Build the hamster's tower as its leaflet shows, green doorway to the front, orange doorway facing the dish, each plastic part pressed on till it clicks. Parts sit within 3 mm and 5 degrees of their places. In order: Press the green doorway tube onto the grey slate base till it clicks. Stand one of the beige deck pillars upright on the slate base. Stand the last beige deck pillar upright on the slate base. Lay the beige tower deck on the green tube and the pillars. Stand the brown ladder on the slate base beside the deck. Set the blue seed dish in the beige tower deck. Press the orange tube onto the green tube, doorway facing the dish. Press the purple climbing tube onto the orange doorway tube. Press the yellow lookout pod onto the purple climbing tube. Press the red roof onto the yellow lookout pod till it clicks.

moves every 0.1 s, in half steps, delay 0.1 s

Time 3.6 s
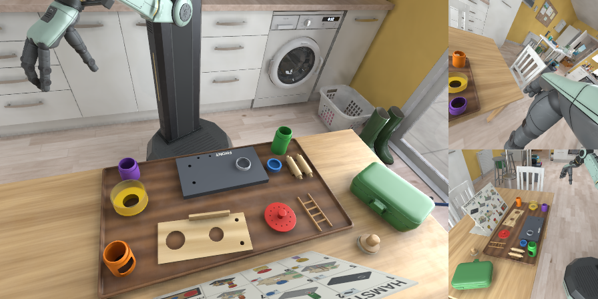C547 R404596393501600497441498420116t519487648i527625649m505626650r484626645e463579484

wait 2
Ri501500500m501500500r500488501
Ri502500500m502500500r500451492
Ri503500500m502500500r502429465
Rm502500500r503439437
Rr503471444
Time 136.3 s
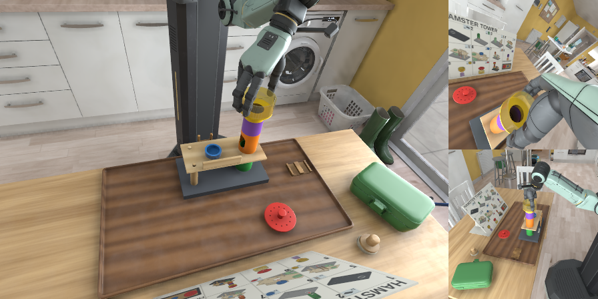C547 R530593377500600501432501427096t519499649i531614650m508614650r487548578e515571473

R500496500t500498500i500502500m500502500
R501476497t500496500i500504500m500504500
R507456488t500496500
R524462460
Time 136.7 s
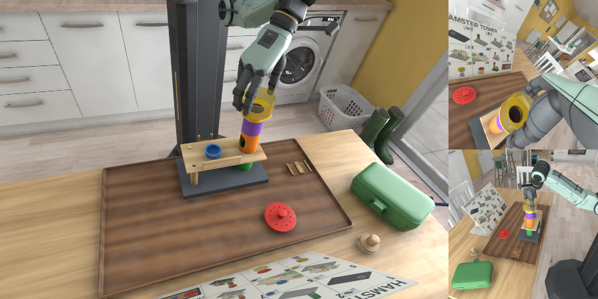C547 R530590377501600501431501427102t519496649i531617650m508616650r487548579e517571470

R542482432t500502500i500497500m500498500
R549522418t500506500i500493500m500495500
R548558416498496501500t500509500i500490500m500491500
R543582427497494499500t500511500i500490500m500490500
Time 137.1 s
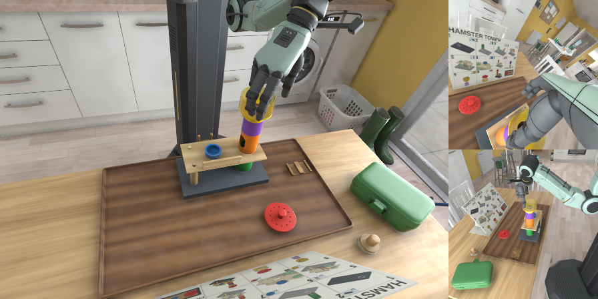C547 R538590362500600502432501427096t520499649i531612650m508614650r487548579e524569455

R537594440497492499500t500511500i500490500m500489500
R533602448497492499500t500511500i500489500m500489500
R531606449496492498500t500511500i500489500m500489500
R529606453496492498500t500510500i500489500m500489500
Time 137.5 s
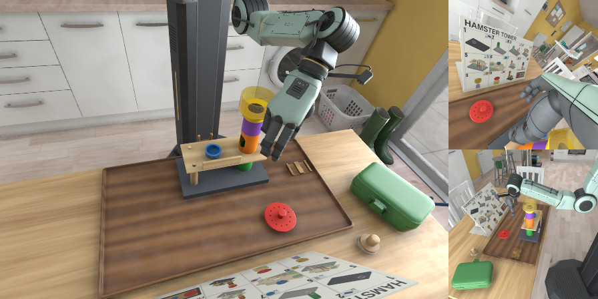C547 R545608349499600502435501424073t520510649i531601650m508602650r487548579e526568450

R526602456497492499500t500509500i500489500m500489500
R524596463497494499500t500509500i500495500m500494500
R521588467496494498500t500507500i500495500m500494500
R517578472t500503500
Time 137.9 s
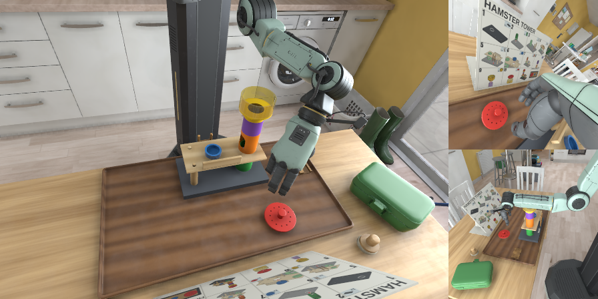C547 R551631339499600502440501420048t520522649i531588650m508589650r487548579e530565442

R515568476t500500499i500499500m500498500
R511556483t500508498i500495499m500495498r500500498
R506544491t500501500i500499500m500499500r500500501
R502528496t500505500i500497500m500497499r500500499
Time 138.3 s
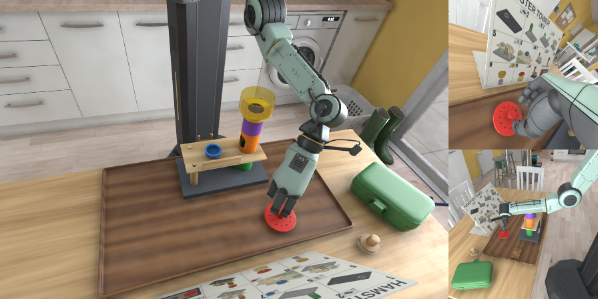C547 R555647333500600501441500419037t520528648i531584649m508584649r487548579e535561432

Rt500497501i500502501m500502501r500500501
hold
hold
R498514501
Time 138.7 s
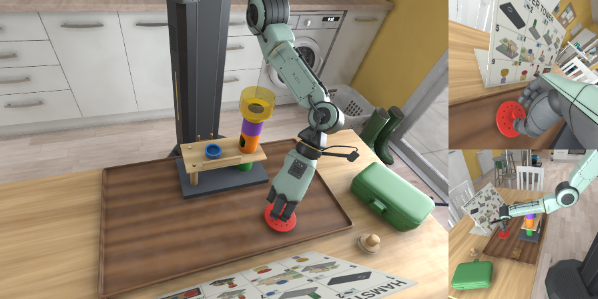C547 R555649332500600500441500419039t520527649i531585650m508585650r487548579e535560432

R500526500498498501500
R500530500
R501528502t500502500i500497500m500498500
R500524500500500500500t500505500i500494500m500495500
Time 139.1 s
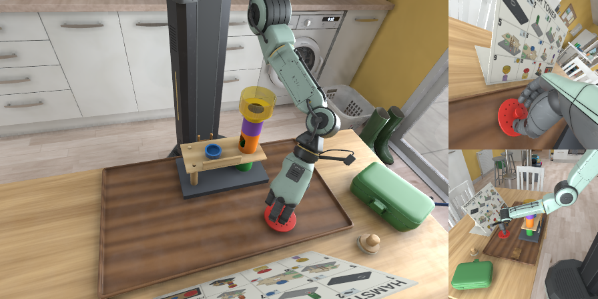C547 R555655332500600499442499419040t520527649i531585650m508586650r487548579e536559429

R500518500i500494500m500495500
R500508500t500505500i500493500m500495500
Rt500504500i500494500m500495500
Rt500504500i500493500m500495500
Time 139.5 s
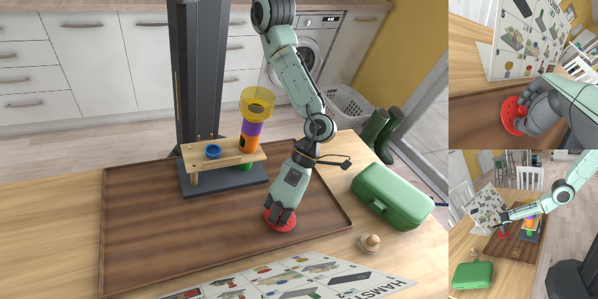C547 R555658332500600500442499419028t520532649i531578650m508580650r487548579e537557427

Rt500504500i500493500m500495500
Rt500504500i500493500m500495500
Rt500504500i500493500m500495500
Rt500505500i500499499m500494500
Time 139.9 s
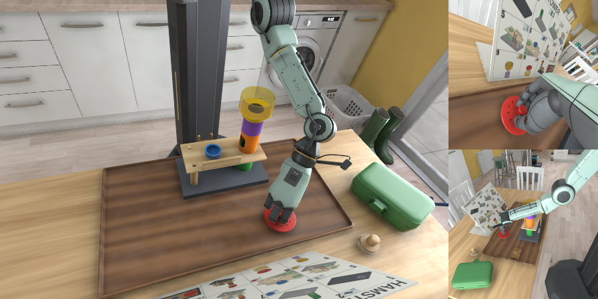C547 R555658333500600499442499419018t520536649i531571651m508574650r487548579e537557427

Rt500502500m500494500
Rt499500500m500494500
R500502500t500502500i500498500m500499500
Rt500509498i499495499m500497498r500500499
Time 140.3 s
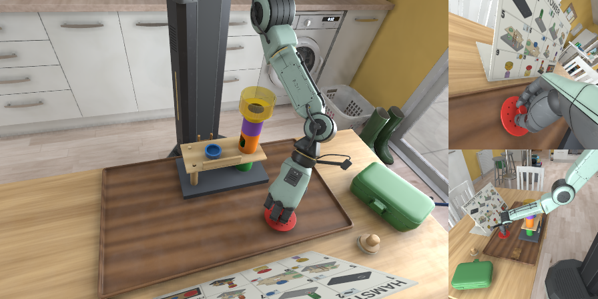C547 R555658333500600499442499419013t520537649i531570650m508568651r487548579e537557427

Rt501516496i499492498m499495497r500500496
Rt502520494i498491497m499492496
Rm499492496r500500496
Rt502518494i498490497m500491496r500500497
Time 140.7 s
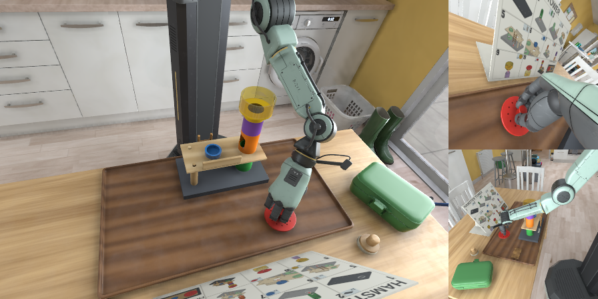C547 R555658333500600500442499419009t519540649i531568650m508568650r487548576e537557427

Rr500500497
Rr500501497
R500498500r500501497
R498478501
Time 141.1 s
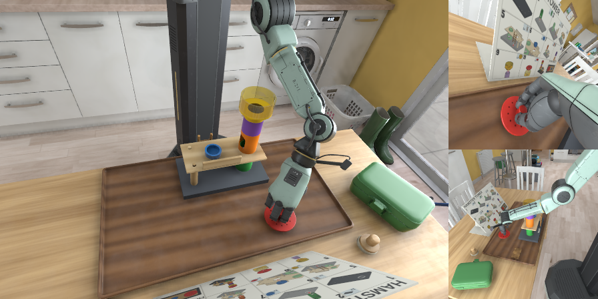C547 R555658333500600499442499419009t520540649i531568650m509568650r487549572e537558427

R499456503r500501497
R497440509
R494434513500498500500
R494430516r500501498
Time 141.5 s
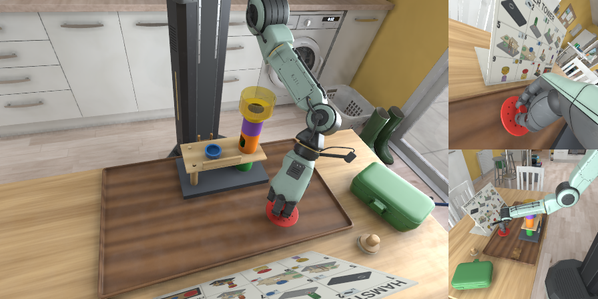C547 R555649333500600499442499419009t520541649i531568650m509568650r487550569e534561434

R494422516501498502500
R493414519503496501500
R491404523
R489394524500496500500
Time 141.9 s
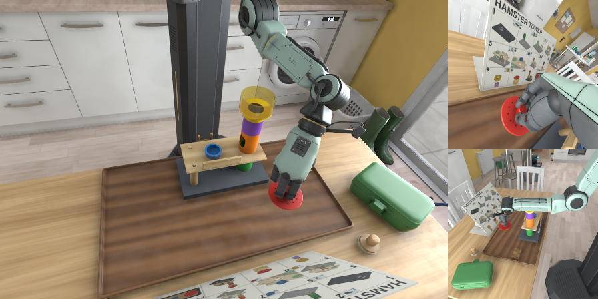C547 R553632337500600499444499417009t520541649i531568650m509568650r487551567e530565443

R489390527501494502500
R486390530503496501500
R485392531503496501500
R481394534501496502500
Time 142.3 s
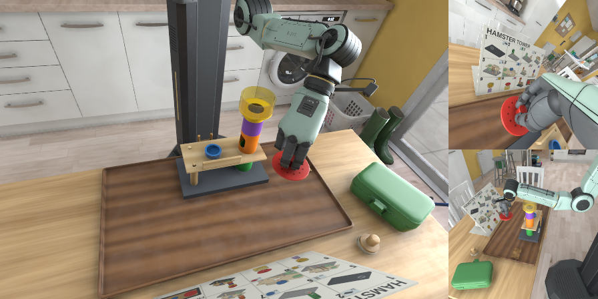C547 R551608344500600499446499416009t520541649i531568650m509568650r487551567e527567448

R477396541501496502500
R471402547503494501500
R460418560
R451434571503496501500
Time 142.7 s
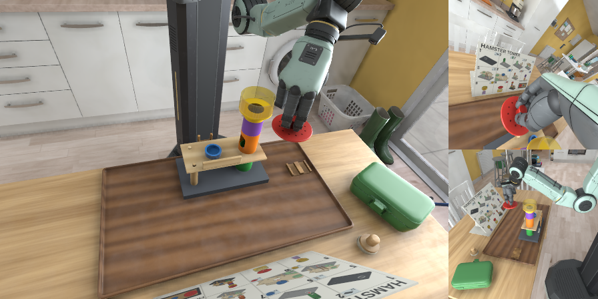C547 R546585353500600499450499414009t520541649i531568650m509568650r487551567e525568451

R447456573
R447476573503498501500
R455500563
R465520549501498502500
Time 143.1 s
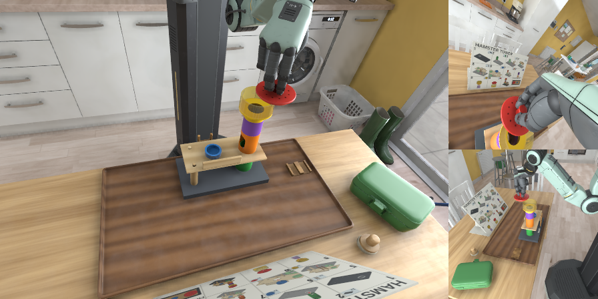C547 R535574369500600499452499412009t520541649i531568650m509568650r487551567e520570461

R478532531
R488534518
R495524508
hold
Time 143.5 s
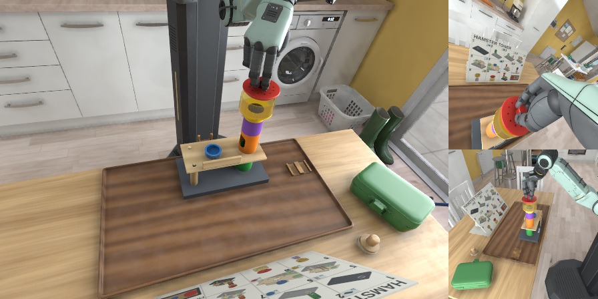C547 R530581377500600500453499412009t520541649i531568650m509568650r487551567e515571474

hold
hold
R500500500
R499504498497500499500
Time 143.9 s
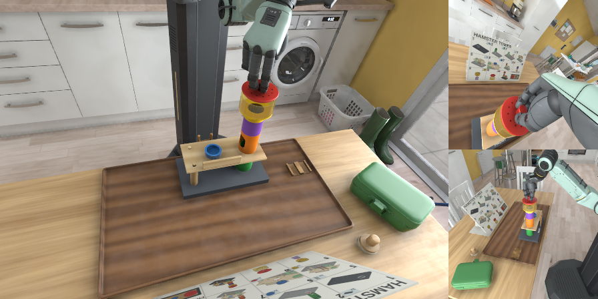C547 R530581377500600500453499412009t520541648i531568650m509568650r487551567e515571473

R499508498
R498510501497500499500i497489496r500501500
R500510500
R500512500
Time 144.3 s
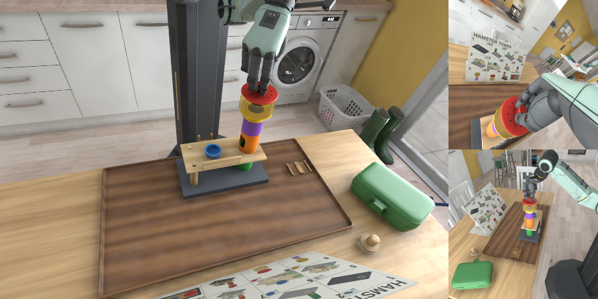C547 R529583377500600498453498412009t520541649i531568650m509568650r487551567e514571475

R500510500t501509498i499494498m499496498
Rt500501500i501500500m500500501r500499500
Rt500499500m500501500
Ri500501500
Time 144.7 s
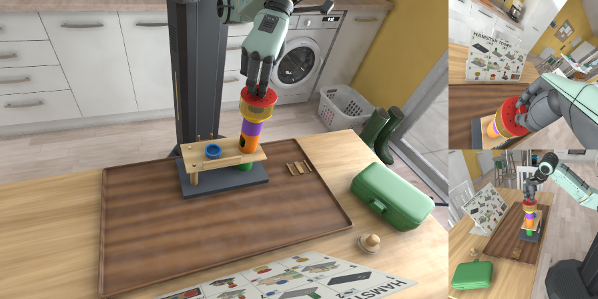C547 R529585377500600498453498412010t520540649i531568650m508568650r487552567e514571477

Rt500499499m500501499
Ri499502500m500501500
Rt500495500i499506500m500506500r500500501
Rt500494500i499509499m500509499r500498506
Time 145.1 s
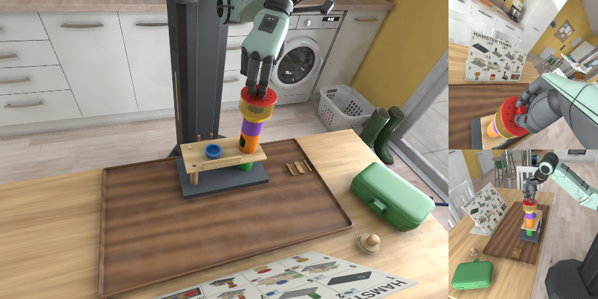C547 R529585377500600498453498412014t520538648i531571651m508570650r487551567e514571477

Rt500495500i500506499m500507499
Rt500499500i500502500m500502500r500499507
R501500502503500501500t500499500i500502500m500502500r500499507
R501498502506500501500t500497500i500504500m500504500
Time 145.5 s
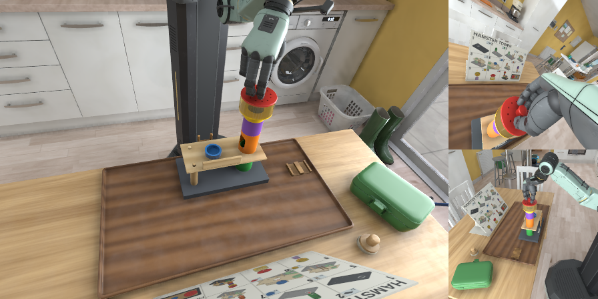C547 R529585377500600498453498412026t519533648i531577650m508577649r487549573e514571477

R503498501t500497500m500505500r500500504
Rt500498500
R500500500r500500501
hold
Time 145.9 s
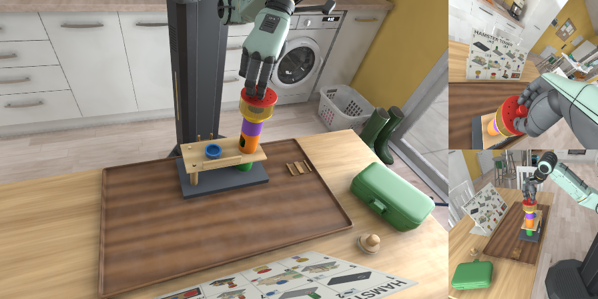C547 R530584377499600500453500412032t519530648i531581650m508582650r487549579e514571475

hold
R500502500
R500504500
R500508500
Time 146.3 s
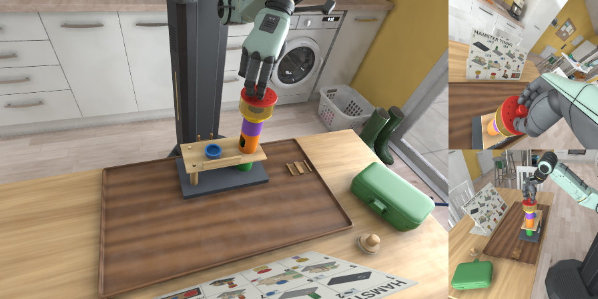C547 R530585377500600500453500412033t519530648i531581650m508582650r487548580e514571475

R500514500
R500520500502500499500
R497524499
Rt501505500i500499500m500498500r500500499
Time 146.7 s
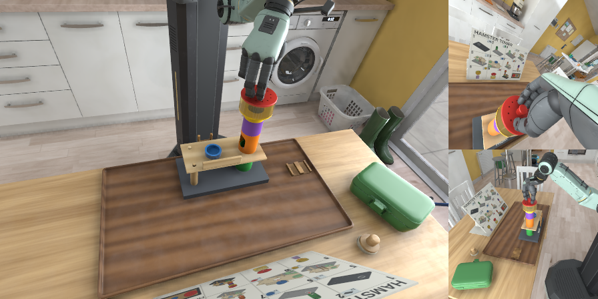C547 R530585377500600500453500412033t519530648i531581649m508582649r487548580e514571476

Rt501510498i499497499m500496499r500500496
R500516500t501514497i499494499m499494498
R500508500i499494499r500500496
R502500499t501509499i500496500m500498500r500500497
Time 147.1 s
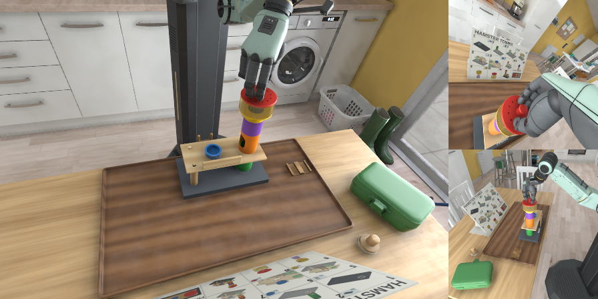C547 R530585378501600500453501412027t520533648i530580649m508578648r487548577e514571476

R501492502t500501500r500500497
R501492502t500499501i500499500m500501501r500500497
Rt499490502i500505501m500505502r500500506
Rt499488502m500505501
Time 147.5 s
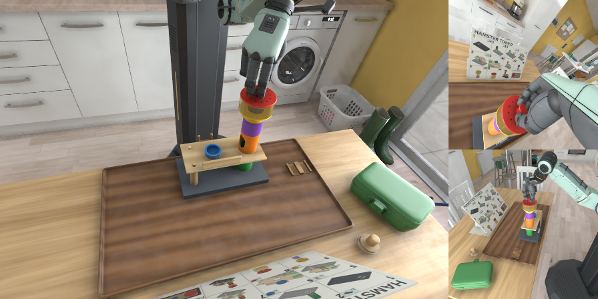C547 R530584378500600500453501412018t520539647i530576649m508576648r487548573e514571475

hold
Rt500497500m500502500
hold
R503486501t500498500i500504500m500504500
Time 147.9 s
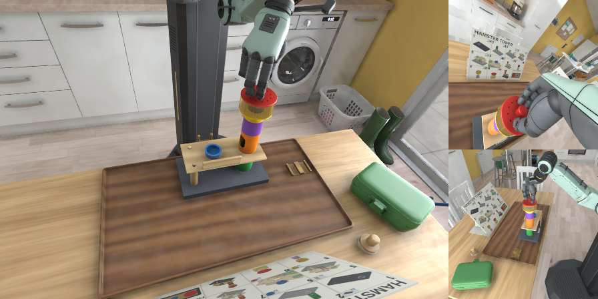C547 R530584377500600501453501412033t519529648i530581650m508581649r487548580e514571475

R507464503t500494500i500507500m500507500
R527454509494500499500t500491500i500510500m500510500
R557456518483500497500t500489500i500511500m500511500
R574466526474500493500t500489500i500511500m500510500
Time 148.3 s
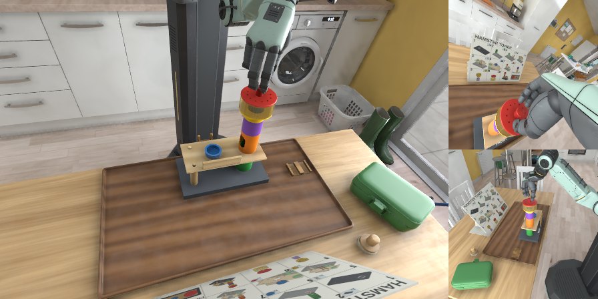C547 R533578378501600499453499412044t519525648i530587650m508588650r487548580e516571472

R571478528465500490500
R562484526462500489500
R555488522467498490500
R540492514477498491500
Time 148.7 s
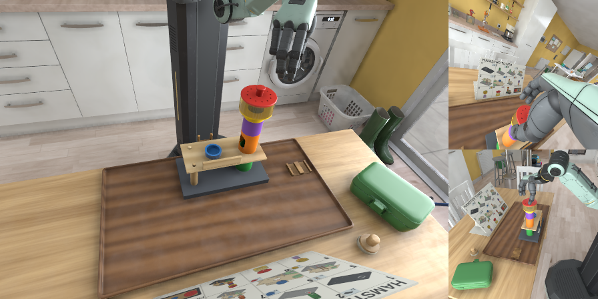C547 R548572382505596474452479415065t519514648i530598650m508598650r487548580e510571480

R520498506
hold
hold
R500500500500500500500
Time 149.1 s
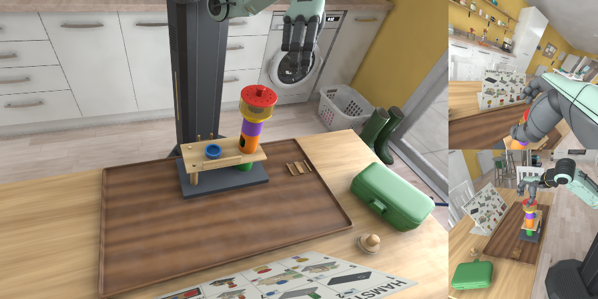C547 R554570384509593464451473417066t519514648i530598650m508598650r487548580e506571482

hold
hold
hold
hold
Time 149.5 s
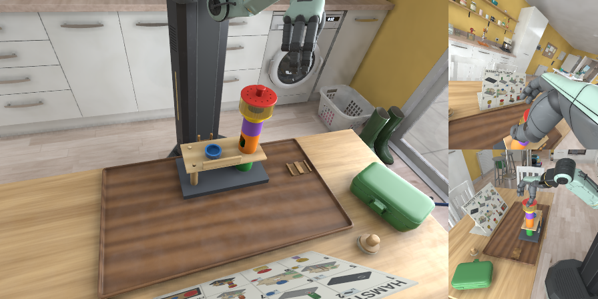C547 R554570384509593464451472417066t519514648i530598650m508598650r487548580e506571482

hold
hold
hold
hold
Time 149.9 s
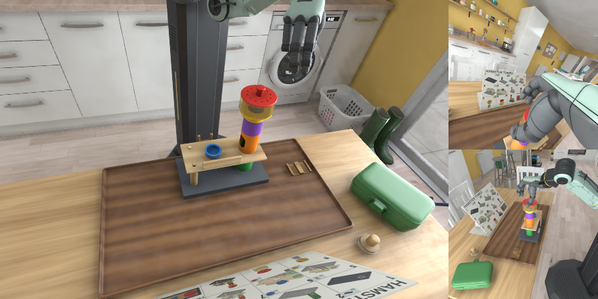C547 R554570384509593464451472417066t519514648i530598650m508598650r487548580e506571482

hold
hold
hold
hold
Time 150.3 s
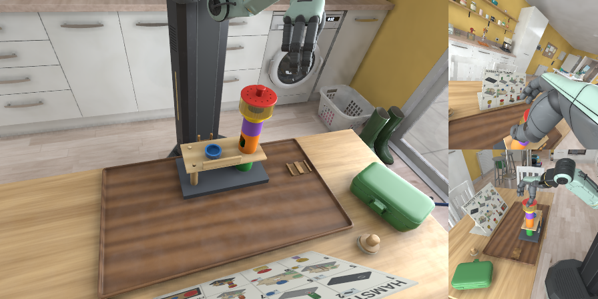C547 R554570384509593464451472417066t519514648i530598650m508598650r487548580e506571482

hold
hold
hold
hold
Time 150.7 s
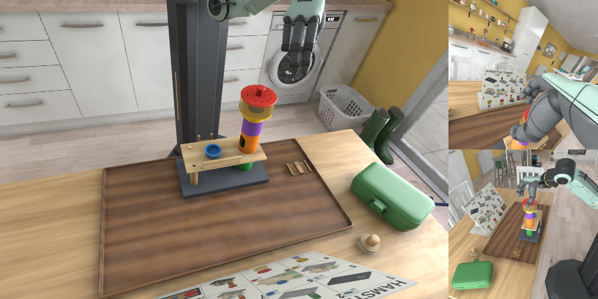C547 R554570384509593464451472417066t519514648i530598650m508598650r487548580e506571482

done
